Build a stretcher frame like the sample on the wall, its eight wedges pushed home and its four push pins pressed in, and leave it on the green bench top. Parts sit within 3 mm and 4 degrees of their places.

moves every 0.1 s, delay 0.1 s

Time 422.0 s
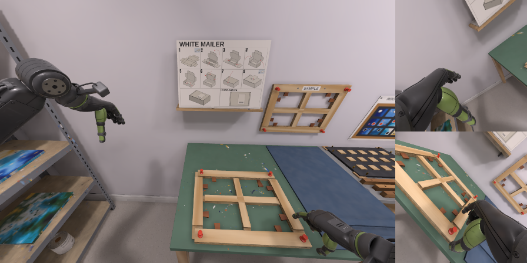C533 R591633296500599515478486597051t515503624i515595625m506544574r490540566l478540560e629562202 L422567350500600500495500400096t515512623i521394624m504394625r487393622l472396602e377556275

R496499518499517500500t501510485i501486483
R495500521498520500500t501512489i501490487
R494500524498522500500t502512494i502490494
R493500526499524501500i501490499
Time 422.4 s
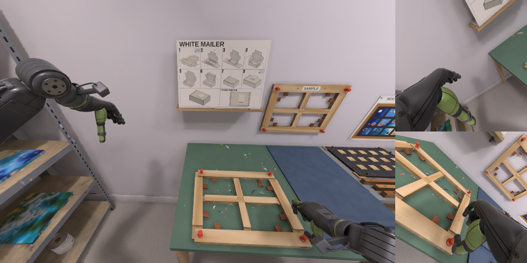C533 R589633303503599512503488599030t516516609i516578609m506544574r490540566l478540560e632565215 L422567350500600500495500400096t515512623i521394624m504394625r487393622l472396602e377556275

R492500528499527501500t501503499i501494499e498494568 Le499500500
R492500529498528501500i501496500e491497570
R491501529498529502500i500498500e484498569
R493500531498530502500t500501500i500499500
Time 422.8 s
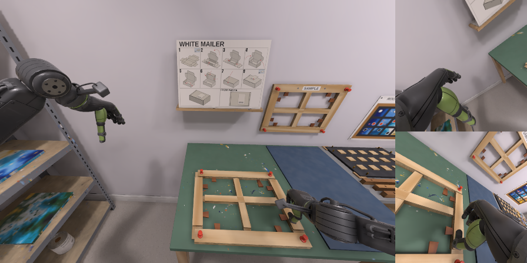C533 R586634315505600508540491591018t517524606i517569608m506544574r490540566l478540560e631563244 L422567350500600500495500400096t515512623i521394624m504394625r487393622l472396602e377556275

R493500532498531501500t499500499i500498499r500500499
R492501531499531501500t500504499i501496498m500500498r500501498l501500498
R492501532499531502500t500501500i500499500m500499500r500501500l501500500e469503548
R493500532499532502500t500504499i500497499m500500499r500500499l501500499e467498544
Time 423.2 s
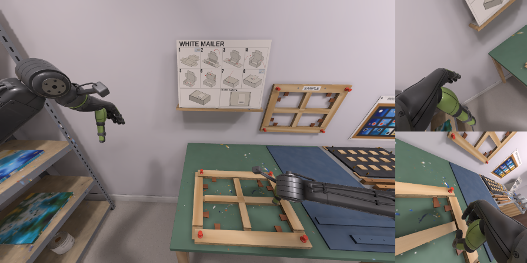C533 R584634329505600503577494564016t517524606i517567607m506544573r490540566l478540559e621563269 L422567350500600500495500400096t515512623i521394624m504394625r487393622l472396602e377556275

R492500533500532502500t500500501i499502501m500500502r500500501l500499501e465501540
R492501532500531502500m500500501e465507534
R493506528500528502500t500499501l500500501e466511529
R495510524501524502500i500501500e469510523
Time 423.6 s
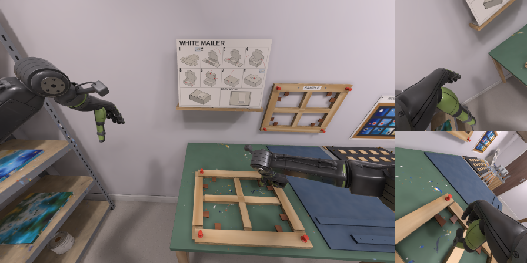C533 R580635343501600501598498521013t517526606i517567607m506543574r490540566l479539559e606564287 L422567350500600500495500400096t515512623i521394624m504394625r487393622l472396602e377555274

R498516513501514501500e480513513
R501515504
R502512499
hold
